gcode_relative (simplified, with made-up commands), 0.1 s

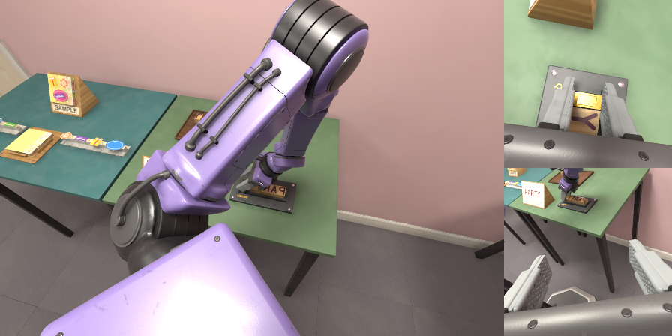R 335 -187 1111, 13 90 -43, 98 -17 -6, 94. L 308 427 877, -40 44 -80, 74 67 0, 33. Base. Head 56 52. Camera 92 62 1493, 34 51 -79, 83 -56 0

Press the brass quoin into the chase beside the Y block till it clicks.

T2 G91 G1 X0.0 Y0.0 Z1.0 A0.0 B0.0 C0.0 S25.2
